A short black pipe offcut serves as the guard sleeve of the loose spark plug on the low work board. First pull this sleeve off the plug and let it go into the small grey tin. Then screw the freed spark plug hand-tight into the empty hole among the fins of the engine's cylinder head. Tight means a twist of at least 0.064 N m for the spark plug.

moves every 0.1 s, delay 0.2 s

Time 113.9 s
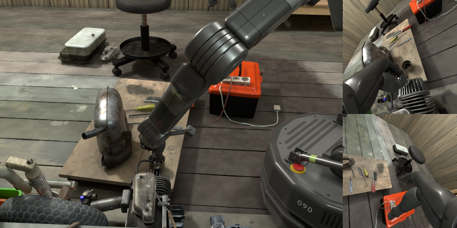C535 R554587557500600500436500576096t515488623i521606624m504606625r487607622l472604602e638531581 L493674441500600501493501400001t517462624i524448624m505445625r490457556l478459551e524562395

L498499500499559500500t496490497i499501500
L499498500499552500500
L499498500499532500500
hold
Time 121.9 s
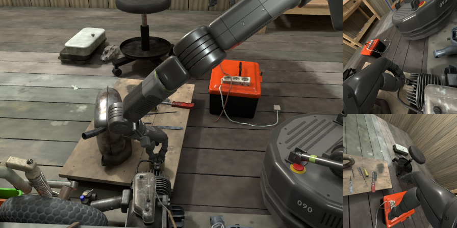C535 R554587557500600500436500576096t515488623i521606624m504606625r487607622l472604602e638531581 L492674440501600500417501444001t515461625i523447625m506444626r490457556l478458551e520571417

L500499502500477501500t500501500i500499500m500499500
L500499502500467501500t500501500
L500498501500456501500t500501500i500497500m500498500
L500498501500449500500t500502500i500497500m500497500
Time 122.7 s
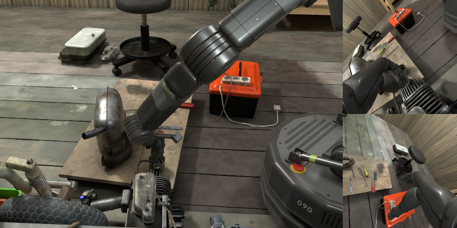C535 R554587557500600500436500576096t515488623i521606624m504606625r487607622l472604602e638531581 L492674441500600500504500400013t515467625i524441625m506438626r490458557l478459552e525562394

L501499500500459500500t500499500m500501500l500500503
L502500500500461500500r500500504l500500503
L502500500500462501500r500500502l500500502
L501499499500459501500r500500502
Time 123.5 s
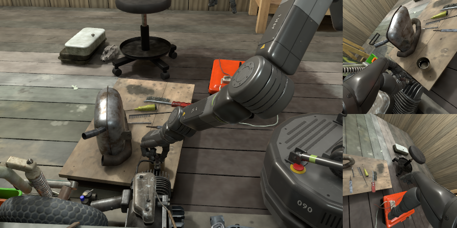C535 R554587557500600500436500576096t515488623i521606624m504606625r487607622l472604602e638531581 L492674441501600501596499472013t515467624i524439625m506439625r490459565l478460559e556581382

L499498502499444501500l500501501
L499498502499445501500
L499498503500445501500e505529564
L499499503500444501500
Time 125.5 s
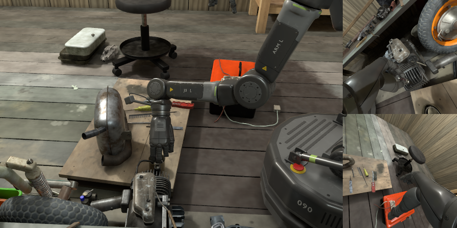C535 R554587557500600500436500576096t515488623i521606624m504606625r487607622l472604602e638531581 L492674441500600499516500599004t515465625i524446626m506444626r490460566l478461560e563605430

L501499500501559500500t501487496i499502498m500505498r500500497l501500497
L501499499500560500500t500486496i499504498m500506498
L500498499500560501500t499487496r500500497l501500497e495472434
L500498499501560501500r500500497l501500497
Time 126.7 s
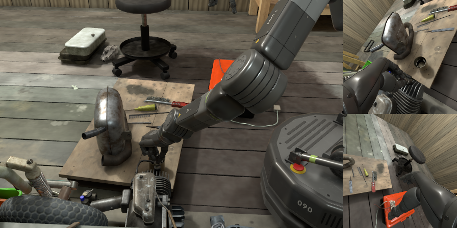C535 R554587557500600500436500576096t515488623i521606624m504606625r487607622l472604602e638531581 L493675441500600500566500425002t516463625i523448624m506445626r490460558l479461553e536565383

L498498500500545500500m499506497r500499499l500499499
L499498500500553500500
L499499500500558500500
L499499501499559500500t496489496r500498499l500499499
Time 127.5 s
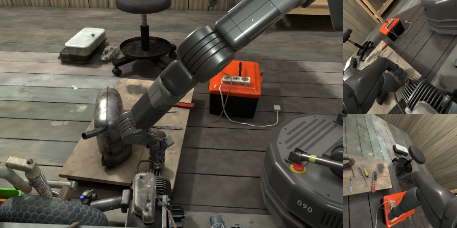C535 R554587557500600500436500576096t515488623i521606624m504606625r487607622l472604602e638531581 L492675440500600500438501422001t516461624i524447624m505444626r490457556l478458551e521569410

L500498502500501501500
hold
hold
L500499501500495500500t496491497
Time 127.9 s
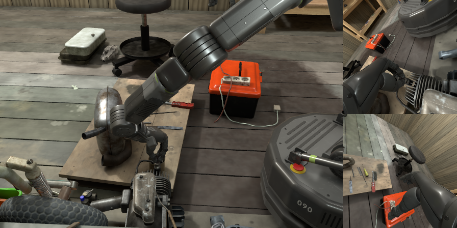C535 R554587557500600500436500576096t515488623i521606624m504606625r487607622l472604602e638531581 L492675440500600500426500433001t516461624i524447624m506444626r490457556l478458551e520569413

L500499501500489500500t498496499i500501500m500503499
L500499501500478500500t500501500i500499500m500499500
L500499501500468500500t500501500
L500499501500457501500t500502500i500498500m500498500
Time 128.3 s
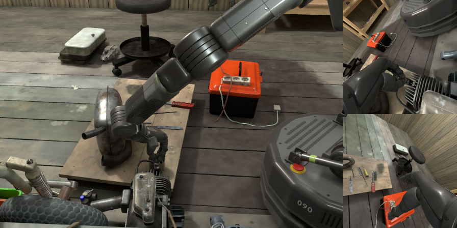C535 R554587557500600500436500576096t515488623i521606624m504606625r487607622l472604602e638531581 L492675440500600500432500426001t516462625i524447625m506444626r490457556l478458551e521568409

L500498501500450501500t500502500i500497500m500497500
L501498500500446501500t500503500i500496500m500496500
L501498500501447500500t500503499
L501499500501452500500i500499500
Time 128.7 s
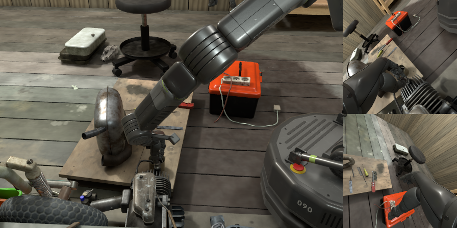C535 R554587557500600500436500576096t515488623i521606624m504606625r487607622l472604602e638531581 L492675441500600500487500401008t516465625i524443625m506441626r490457556l478458551e524562395

L501499500500458501500m500499500r500501502l500501501
L501500500500461501500t500499500i500499500r500502502l501502502
L501499500500463500500i500499500r500501502
L501499499500462500500r500500502l500500502
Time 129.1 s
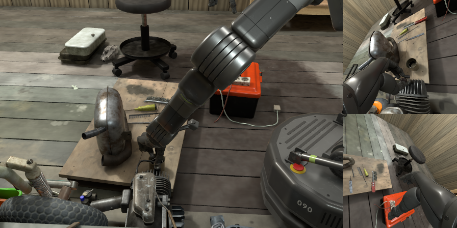C535 R554587557500600500436500576096t515488623i521606624m504606625r487607622l472604602e638531581 L492675441500600500550500413013t516468624i524442625m506439626r490457557l478459551e533563385

L500498500499461501500r500502503l500500502
L500499499499455501500r500502503
L499499499500449501500t499500500i499499500r500502503l500500502
L500499499500446501500r500500502
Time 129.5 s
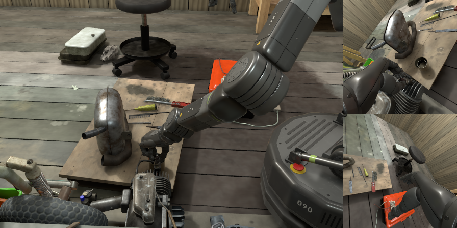C535 R554587557500600500436500576096t515488623i521606624m504606625r487607622l472604602e638531581 L493675441501600500587499451012t516467624i524441625m506439626r490459560l478460554e552578381

L499498501499446501500m501500499r500500502l500500502e538548547
L499498502499446501500t500501500r500500502
L499498503499446501500i500499501r500500502l501500502e511534560
L500500503499445501500r500500502
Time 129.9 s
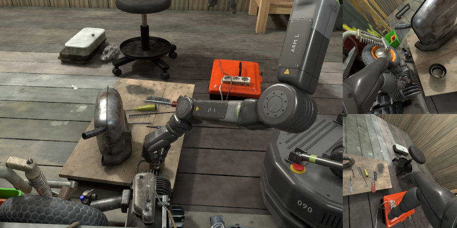C535 R554587557500600500436500576096t515488623i521606624m504606625r487607622l472604602e638531581 L492674440501600500595499532013t515467624i523440625m506439625r490460563l478460556e569597396

L498499503499446501500r500500502l500500502
L498498504500447500500
L498497504500446500500
L498498503499447500500l501501501e468496555
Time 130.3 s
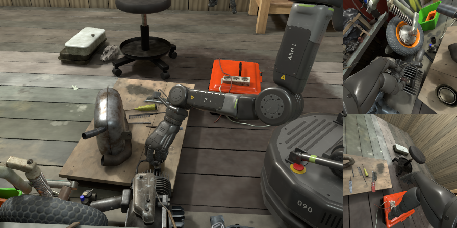C535 R554587557500600500436500576096t515488623i521606624m504606625r487607622l472604602e638531581 L493675440500600500554500584014t515468624i523439626m507439625r490460565l478460558e569605421

L499498503499454500500
L499497503499474500500
hold
L499498501
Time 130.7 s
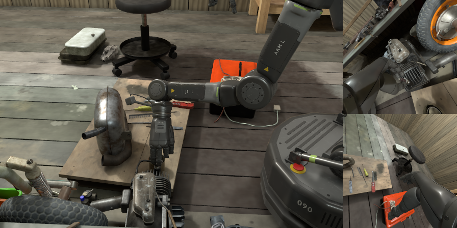C535 R554587557500600500436500576096t515488623i521606624m504606625r487607622l472604602e638531581 L493675441500600500490500599014t515468624i523439626m507439625r490460566l479461559e560604437

L499499500500500501500
L499499500
hold
hold
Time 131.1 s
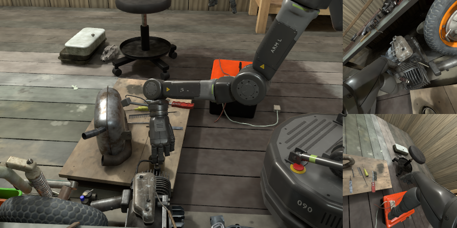C535 R554587557500600500436500576096t515488623i521606624m504606625r487607622l472604602e638531581 L492675441500600500487500599014t515468624i523439626m507439625r490460566l479461559e559604437

hold
hold
hold
L501499499
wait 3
L500498500500501500500t500497500i500505499m500504500
L500498500500503500500t500496500i500506499
L501499500500507500500i500505500m500504500
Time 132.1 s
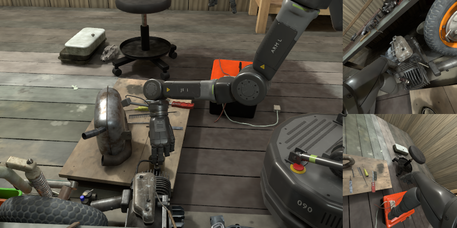C535 R554587557500600500436500576096t515488623i521606624m504606625r487607622l472604602e638531581 L492675441500600500487500599014t515468624i523439626m507439625r490460566l479461559e559604437

L501499500500511500500t500496500i500504500m500504500
L501499499500520500500t500501500i500504500m500504500
L500499499500531500500t499500500i500501500m499500500
L500499499500544500500t500495498i500501499m500501499
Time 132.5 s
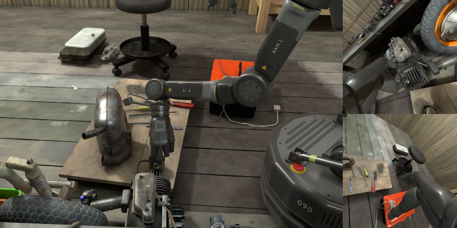C535 R554587557500600500436500576096t515488623i521606624m504606625r487607622l472604602e638531581 L492675441500600500499500600005t515464624i524445625m507444625r490460566l479461559e562605434

L501499500500553500500t501489497i499503499m500502499r500499498l500500498e520497445
L501499499500558500500t501487496i499504498m500504498r500500497
L501499499500559500500t500489496r500500497l501500497
L500499499501561500500i499505498r500500497e497473433
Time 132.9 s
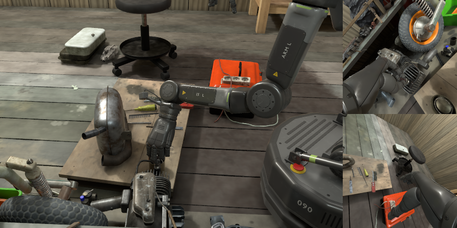C535 R554587557500600500436500576096t515488623i521606624m504606625r487607622l472604602e638531581 L492675441500600500566500575002t517463624i524446625m506445625r490460564l479461558e570604414

L500498499501560500500t498490497r500500497l501499498
L500498499501559501500r500500497l500500498e470456443
L500499499501560501500m500504498r500500497l500500498
L500499500501560500500
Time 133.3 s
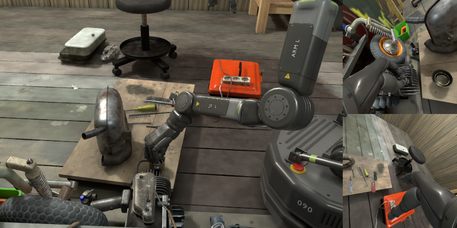C535 R554587557500600500435500576096t515488623i521606624m504606625r487607622l472604602e638531581 L493675441500600499600500501002t516463624i524447625m506445625r490460561l479460555e565591389

L500499500500559499500i499504499r500499497l500499498
L500499499501549500500
L499498499501539500500
L499498499501533500500i499502499m499506498r499499499l500499499
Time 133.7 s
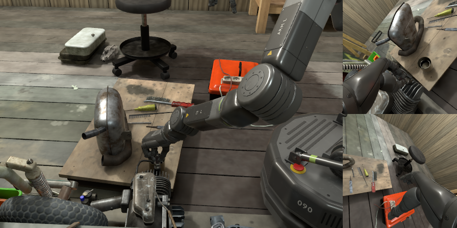C535 R554587557500600500436500576096t515488623i521606624m504606625r487607622l472604602e638531581 L493675441500600499576499435002t514463624i523448625m506444625r491460558l479460553e541569381

L498498499500535500500e465481525
L498498499500544500500
L498498500500553500500m500504498r500498499l500499499
L498498500500558500500
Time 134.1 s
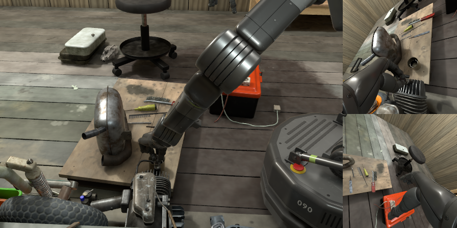C535 R554587557500600500436500576096t515488623i521606624m504606625r487607622l472604602e638531581 L493675441500600500535500406001t515463624i523448625m506445625r490459557l478459552e527561390

L498499500499559500500
L499499500499560500500
L499498501499553500500i499504499m500506498
L499498501499533500500
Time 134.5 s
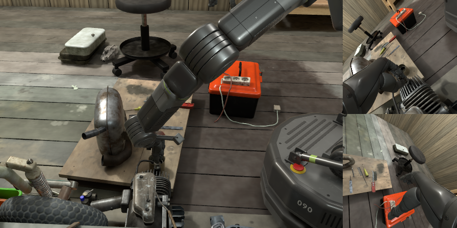C535 R554587557500600500436500576096t515488623i521606624m504606625r487607622l472604602e638531581 L493675440500600501458501409001t516462624i523447625m506444625r490457556l478458551e522567406

hold
hold
hold
L500499501500495501500t498492497
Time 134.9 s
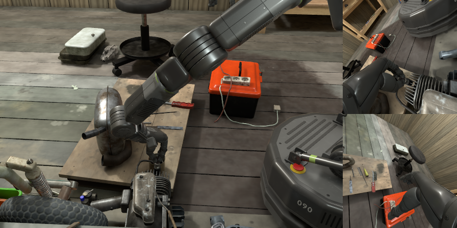C535 R554587557500600500436500576096t515488623i521606624m504606625r487607622l472604602e638531581 L492675440501600500426501433001t516462624i523447625m506444626r490457556l478458551e521570414

L500499501500489501500t499496499i500502499m500503499
L500499500500478501500t500501500i500499500m500499500
L500499500500467500500m500499500
L500499501500454500500t500502500i500498500m500498500
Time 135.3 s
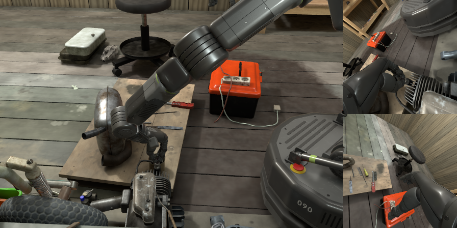C535 R554587557500600500436500576096t515488623i521606624m504606625r487607622l472604602e638531581 L492675440500600500433500426002t515462624i524447625m506444626r490457556l478458551e521568410

L500499501500445501500t500502500i500497500m500498500
L500498501501441501500t500503500i500495500m500497500
L500498500501442501500i499496500
L501499500500449500500
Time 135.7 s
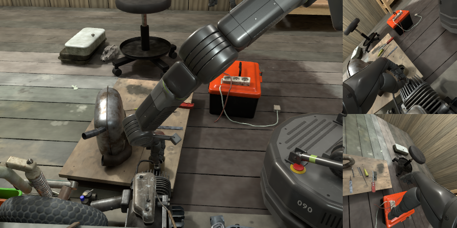C535 R554587557500600500436500576096t515488623i521606624m504606625r487607622l472604602e638531581 L492675441500600500492500400007t515465624i524444625m506441626r490457556l478458551e525562394

L502499500500457500500i500498500r500501501l500501501
L502500500500463500500i501498500r500502504l500502503
L502500500499458500500e544532482
L500499501500449501500r500501504l501501504
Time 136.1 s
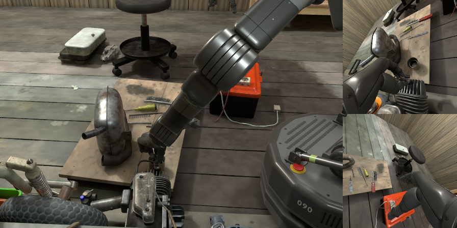C535 R554587557500600500436500576096t515488623i521606624m504606625r487607622l472604602e638531581 L493675441501600500556500417012t515467624i523440625m506439626r490458556l478459551e535565384

L498498499500442502500r500501504l501501504
L499498498499439501500r500501504l501501504e559558522
L499498499499439501500t500501500r500500504
L499498502499440501500r500500502l500500502
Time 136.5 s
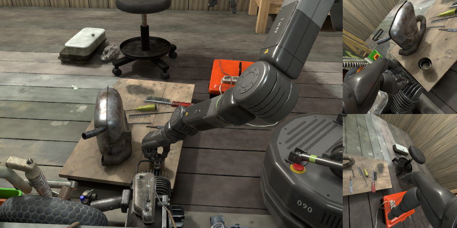C535 R554587557500600500436500576096t515488623i521606624m504606625r487607622l472604602e638531581 L493675441501600501597499474012t515467624i524439625m506439626r490460562l479461557e558584384

L500499502499440501500r500500502e520542562
L499499503499440501500l500500501
L499499503499440501500
L499499504500440500500e485515569
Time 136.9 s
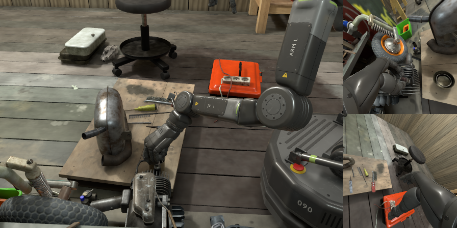C535 R554587557500600500436500576096t515488623i521606624m504606625r487607622l472604602e638531581 L493675439500600500577500563013t515468624i524439625m506439626r490460566l478461559e568601405

L499498504500440500500e475505566
L498497503499441500500t500499500e467497561
L499498504499457500500
L498498504499479500500
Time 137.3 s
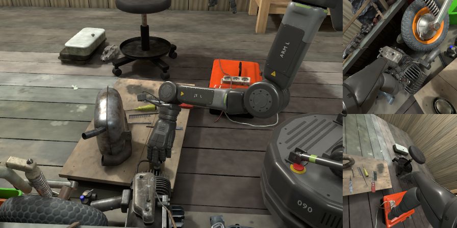C535 R554587557500600500436500576096t515488623i521606624m504606625r487607622l472604602e638531581 L493675440500600501505499600014t515468624i524439625m506439626r490460566l478461559e562604430

hold
hold
hold
hold
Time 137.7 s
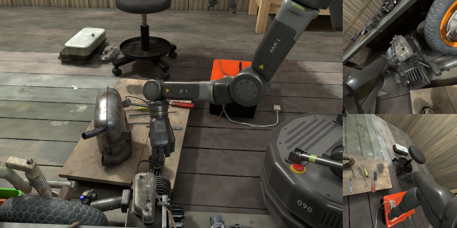C535 R554587557500600500436500576096t515488623i521606624m504606625r487607622l472604602e638531581 L493675441501600500487500599013t515467624i524439625m506439626r490460566l478461559e558603435

L500498500
L500498500
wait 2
L500499500500501501500t500497500i500503500m500505499
L500499500500503501500t500496500i500504500
L500499500500506500500t500496500i500504500m500505500
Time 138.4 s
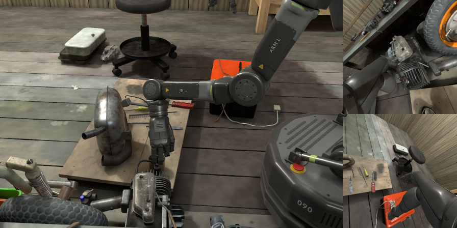C535 R554587557500600500436500576096t515488623i521606624m504606625r487607622l472604602e638531581 L492675441500600500488500599011t515467624i524440625m506440625r490460566l478461559e558603435

L500498500500511500500t500496500i500505500m500504500
L500498499500521500500t500501500i500505500m500499500
L501499499500531500500i500505500
L500499499500544500500t500496499i499500499m500502499
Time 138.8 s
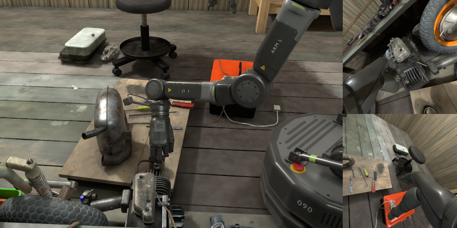C535 R554587557500600500436500576096t515488623i521606624m504606625r487607622l472604602e638531581 L492675441500600500503500600004t515464625i524446625m506444626r490460566l478461559e561604432

L501499500500553500500t500491498i499501499m500505499r500500499l500500499e519496445
L501499499500559500500t501487496i499502498m500506498r500500497l501500497
L501499499500561500500t501487496i499504499m500506498
L500499499501560500500t499488496r500500497l501499497e495471436
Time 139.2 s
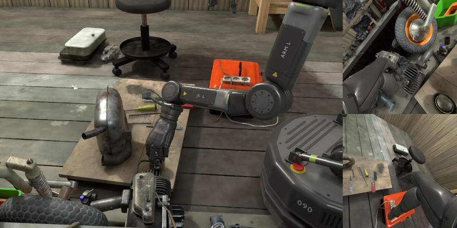C535 R554587557500600500436500576096t515488623i521606624m504606625r487607622l472604602e638531581 L492675441500600499567500575002t517464625i523447625m506445625r490460565l479461558e568603412

L500499499501561500500t498488496r500500497
L500499499501560500500t497488496r500500497l500500498e470454446
L500499499501560500500r500500497l500500498
L500500499501559500500
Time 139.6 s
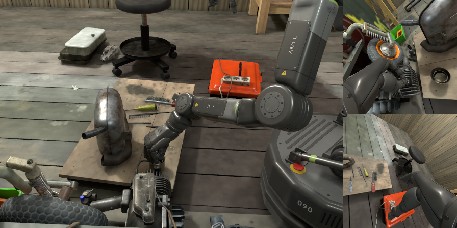C535 R554587557500600500436500576096t515488623i521606624m504606625r487607622l472604602e638531581 L492675441500600499600500490002t517463624i523448625m506446625r490460560l479460555e562589388

L500500499501558500500r500499497l500499498
L500499499501550500500
L499499498500542500500
L498499498500536500500i500502499r499499499l500499499
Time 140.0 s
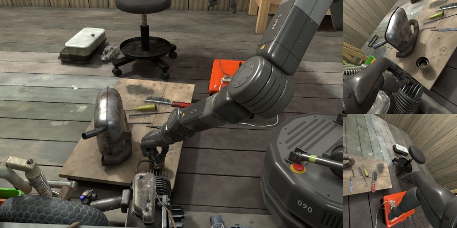C535 R554587557500600500436500576096t515488623i521606624m504606625r487607622l472604602e638531581 L493675441500600500571500430001t516463624i523448625m506445625r490459558l479460552e541569382

L498499499501541500500e467485526
L498498499501550500500
L498498499499558500500t497488496r500499499l500499499
L498499499499560500500
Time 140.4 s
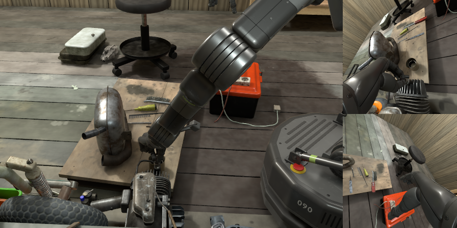C535 R554587557500600500436500576096t515488623i521606624m504606625r487607622l472604602e638531581 L493675441500600501510501401001t517463624i524448625m506445626r490459557l478459552e527561391

L498499499499560500500
L498499499499560500500
L498499500499545500500
L498498500499523500500
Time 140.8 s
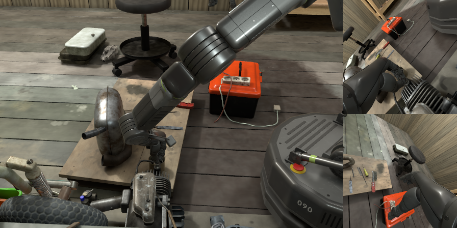C535 R554587557500600500436500576096t515488623i521606624m504606625r487607622l472604602e638531581 L493675441500600501441501419001t517462624i524448625m506445626r490458556l478458551e522568408

Lt496490496m500506497r500499500
hold
hold
L499499500500495501500t498493498i499502499m499505498
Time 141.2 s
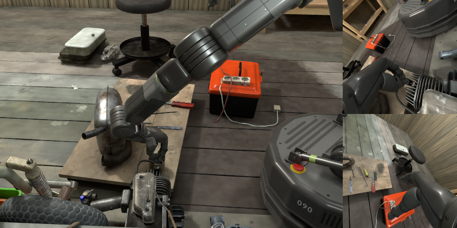C535 R554587557500600500436500576096t515488623i521606624m504606625r487607622l472604602e638531581 L492675440501600500426501433001t516462624i524447625m507444626r490457556l478458551e521570413

L499499500500488501500t500498500i500501500m500502500
L499498500500477501500t500501500i500499500m500499500
L499499501500467500500t501502500i500498500m500499500
L500499501500455500500t500502500i500497500m500498500
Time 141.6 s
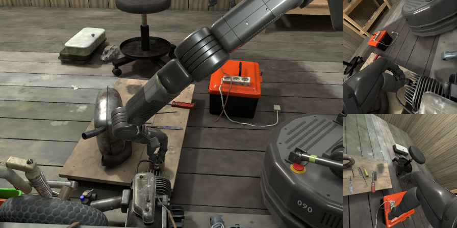C535 R554587557500600500436500576096t515488623i521606624m504606625r487607622l472604602e638531581 L492675440500600500437500422003t516463624i524447625m507443626r490457556l478458551e521569409

L500498501500446501500t500503500i500497500m500498500
L500497500500441501500t500503500i500497500m500497500
L500498500501440501500t500502500i500497500
L500499500501448500500m500498500r500501500
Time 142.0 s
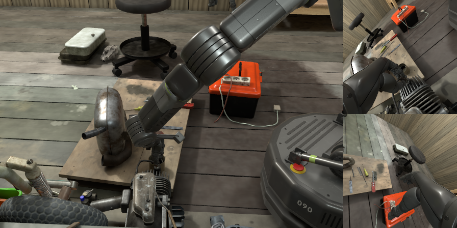C535 R554587557500600500436500576096t515488623i521606624m504606625r487607622l472604602e638531581 L492675441500600500502500400009t516466624i524443625m507440626r490457556l478458551e525562394

L501499500500456500500i500498500r500500503l500500503
L501499501500459500500t499500500m500500499r500500504l501502505
L502500500500457500500i500499500r500501503l500501503
L501499499500454501500r500501502l501503503
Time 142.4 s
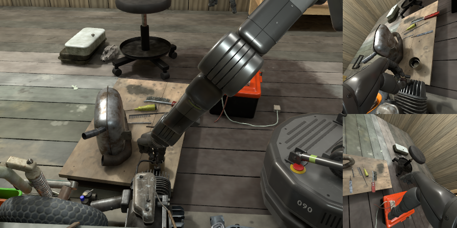C535 R554587557500600500436500576096t515488623i521606624m504606625r487607622l472604602e638531581 L492675441501600500569500428013t515467624i524440625m506439625r490457559l478459554e536565384

L500499499499451501500r500500502l501502503
L500499499499445501500r500500502e555554522
L500499500499441501500i500499500r500500502
L499498501499440501500r500500502l500500502
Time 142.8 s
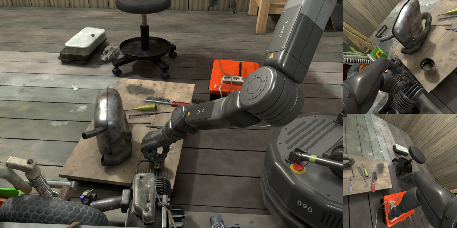C535 R554587557500600500436500576096t515488623i521606624m504606625r487607622l472604602e638531581 L492675440501600500598499480013t515467624i524440625m506439625r490458562l479461557e558584383

L500499502500440501500r500500502e523544563
L500499503499440501500r500500502
L499499504499439501500
L499499504499440500500r500501501e485516570
